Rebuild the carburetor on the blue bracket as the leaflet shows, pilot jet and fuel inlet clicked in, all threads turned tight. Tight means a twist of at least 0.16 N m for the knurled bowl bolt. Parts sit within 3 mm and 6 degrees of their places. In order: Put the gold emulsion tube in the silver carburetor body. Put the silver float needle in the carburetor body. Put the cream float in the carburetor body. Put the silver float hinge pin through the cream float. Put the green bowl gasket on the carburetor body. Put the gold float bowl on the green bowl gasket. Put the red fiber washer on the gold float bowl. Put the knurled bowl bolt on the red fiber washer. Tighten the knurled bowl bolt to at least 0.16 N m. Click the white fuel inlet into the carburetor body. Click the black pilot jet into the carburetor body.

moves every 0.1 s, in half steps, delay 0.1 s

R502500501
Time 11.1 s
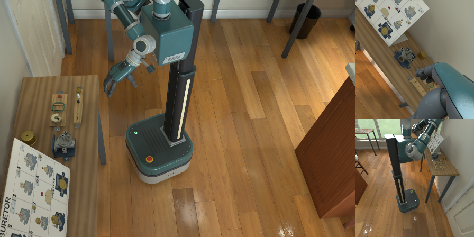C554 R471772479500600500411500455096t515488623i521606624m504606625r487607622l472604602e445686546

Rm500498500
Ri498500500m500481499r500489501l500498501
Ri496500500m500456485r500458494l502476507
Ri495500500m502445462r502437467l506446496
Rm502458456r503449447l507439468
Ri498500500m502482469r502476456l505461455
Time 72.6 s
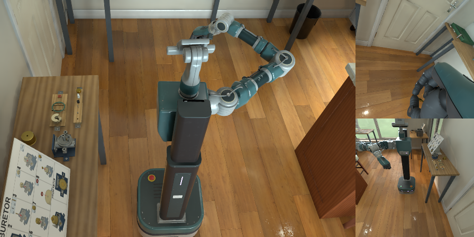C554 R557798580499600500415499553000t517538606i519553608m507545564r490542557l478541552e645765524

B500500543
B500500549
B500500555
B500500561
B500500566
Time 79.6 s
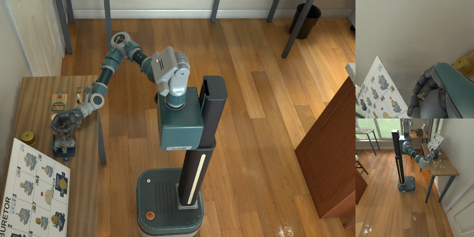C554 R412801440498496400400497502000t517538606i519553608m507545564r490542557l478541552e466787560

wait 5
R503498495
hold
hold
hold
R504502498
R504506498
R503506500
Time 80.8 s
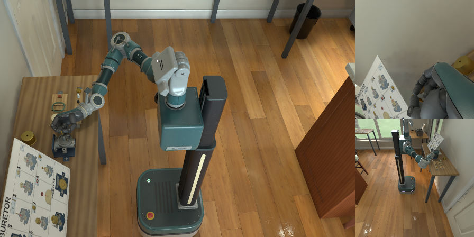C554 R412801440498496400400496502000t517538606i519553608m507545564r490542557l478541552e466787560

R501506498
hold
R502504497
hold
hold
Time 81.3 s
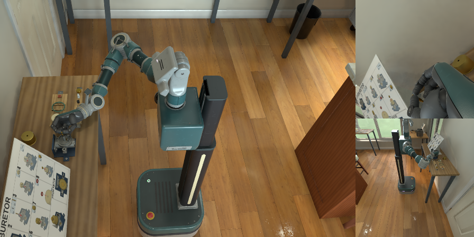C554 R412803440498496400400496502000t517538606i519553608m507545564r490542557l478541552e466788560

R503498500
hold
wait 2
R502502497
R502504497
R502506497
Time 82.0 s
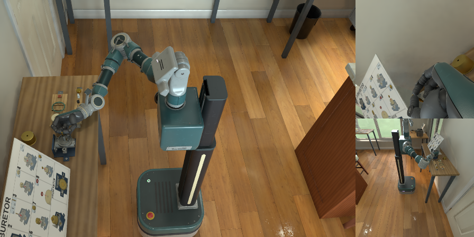C554 R412803440498496400400496502000t517538606i519553608m507545564r490542557l478541552e466788560

R503508500
R503508500
R503508500
R502508497
R502508497
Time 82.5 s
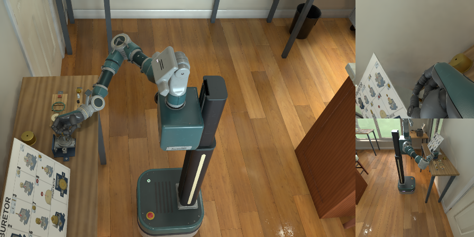C554 R412805441498496400400496503000t517538606i519553608m507545564r490542557l479541552e466789560

hold
hold
hold
hold
hold
Rt500501500i501498499
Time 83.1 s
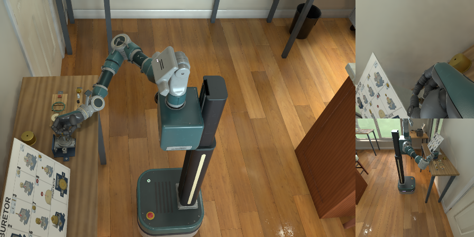C554 R412806441498497400400496502000t517538606i519553608m507545564r490542557l479541552e466790559

Rt501500500i500499500
Rt500499500i500501500
Rt500498500i500502500
Rt500497500i500503500
Rt499497500i499504500
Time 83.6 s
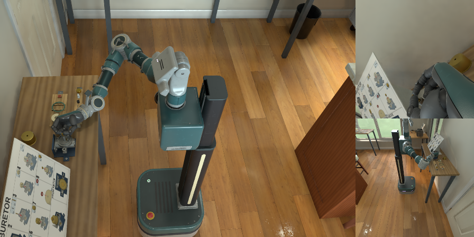C554 R412806441498497400400496502000t518537607i519554608m507545564r490542557l479541552e466790559

Rt500497500i499506500m500499504r500500502l500499502
Rm500500506r500500504l500498505
Rm500499507r500499503
Rm499500506r500497504l500498506
Rr500498504l500499506
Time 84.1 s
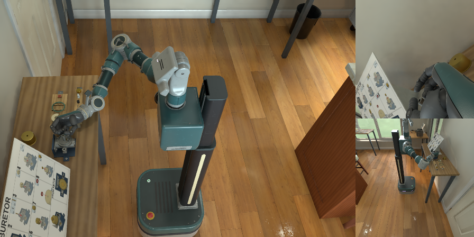C554 R412806441498497400400496502004t517533606i518561608m507544570r490542561l479539556e466790559

Rr500499505l500500506
Rm500500501r500500502l500501505
Rr500500501
hold
R503494495
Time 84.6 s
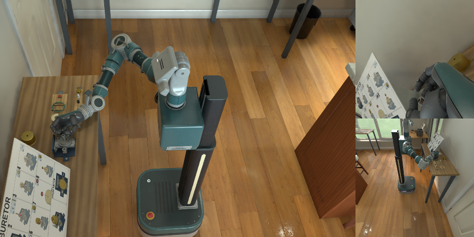C554 R412806441497497400400496503004t517533607i518561608m506543574r490540566l479539562e466790560

R502482497
R503472502505496503500
R502470514516490512500l500500499
R501478523526486516500
R500486524529484518500l500500498
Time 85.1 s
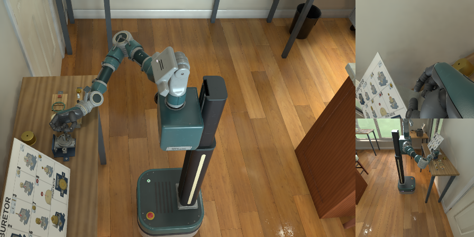C554 R412801443502504400400492497004t517533607i518561608m506543574r490540566l479539563e468786561

R502492521527484517500
R500496517527486514500l500500498
R500496514525488513500
R501494516527486514500e525566503
R505496518527484517500
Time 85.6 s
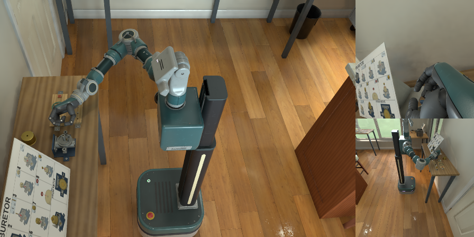C554 R412801449512528405403482482004t517533607i518561608m506543574r490540566l478539560e474786566

R505494521529482518500
R505490518531482519500
R502492518532482518500
R502494518532482518500
R505496518532482518500
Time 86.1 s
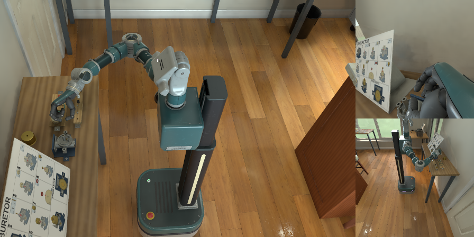C554 R412801456520557421412475459004t517533607i518561608m506543574r490540566l478539560e476792566

R505496518531482519500
R505496518532482518500
R502494518532484518500
R502494518532484518500
R505496518532482518500
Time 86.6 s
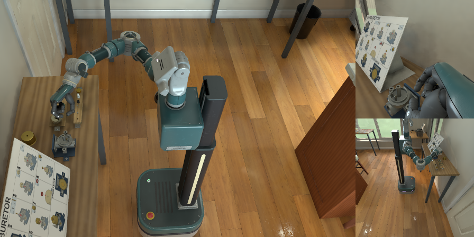C554 R413801462520580443423476440004t517533607i518561608m506543574r490540566l478539560e473788565

R505498518532482518500
R505498518532482518500
R505498518532482518500
R505498518532484518500
R506500519531484519500e494478498
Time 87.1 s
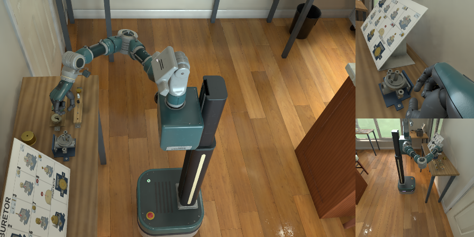C554 R413801468513594470437484424004t517533607i518561608m506543574r490540566l478539560e469784563

R508502520529482521500
R508508523528482522500
R509516526525482523500
R511530532522480525500
R514542539515480528500
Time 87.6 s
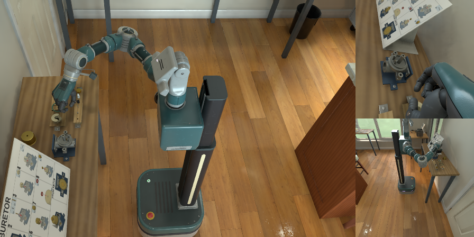C554 R414804475499600492451492413004t517533607i518561608m506543574r490540566l478539560e469781563

R515556545507480532500
R517566549499482533500
R514566542495484528500
R511558530496488519500
R507544515499492512500
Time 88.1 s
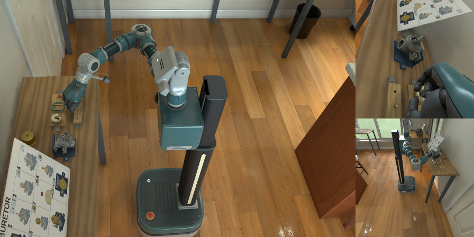C554 R416819486475596492468484407004t517533607i518561608m506543574r490540566l478539560e486783572

R504532505
R503520500499500502500
R501514498
R501508498
R501504498
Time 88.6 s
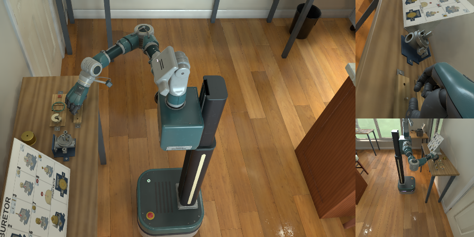C554 R416826488471595491471483406004t517533607i518561608m506543574r490540566l478539560e490784574

R502502497
hold
hold
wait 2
R501504498503498500500
R501510498504498498500t500502500i500498500
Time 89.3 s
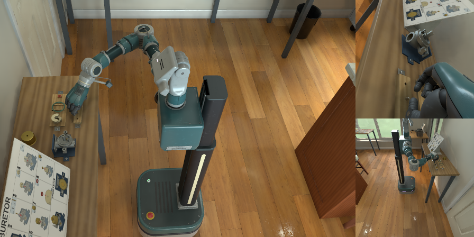C554 R416826487472595491471483406004t517533607i518561608m506543574r490540566l478539560e490784574

R501514498504500498500t500501499i500498499m500500499l501500499
R503512500t500501500i500498500m500500501
Rt500501499i500499499m500500499
R502502497m500500499r500501498l500500498
R502500497t500499500i500499500m500500501r500501500l500500501
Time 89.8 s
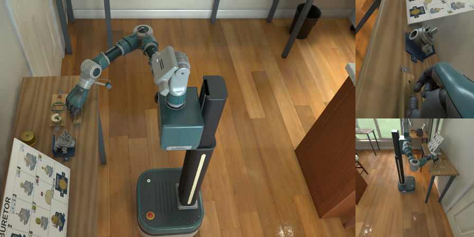C554 R416829488473596493471485406002t518535606i518560607m506543573r490540566l479539559e489785574

Rt500499500i500499500m500501500r500500499l500500499
Rm500500499r500500499l500500499
Rt500501500i500500501m500500501r500500501l500500501
Rt500502501i500498501l500500501
Rt500504500i500495500
Rt500504500
Rt500503500i501494499
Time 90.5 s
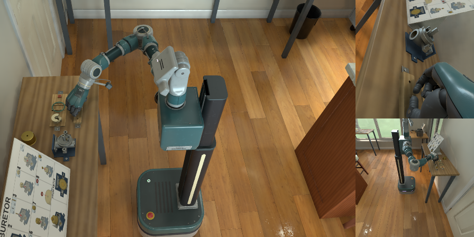C554 R416829488473596493471485406000t518537606i518556608m506543574r490540566l478539559e489785574

hold
Rt500502500
Rt500499499i500499499
Rt500500499m500501498r500500499l501500499
Rt500501499i500498499m500500498r500500498l501500498
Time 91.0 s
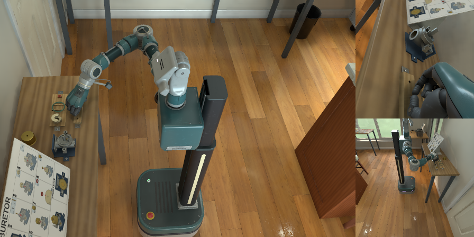C554 R416829488473596493471485406000t518538606i519553608m506543574r490540566l478539559e489785574

Rm500500497r500500497
Rm500500498l500501498
R501498498
R501492498
R501486498
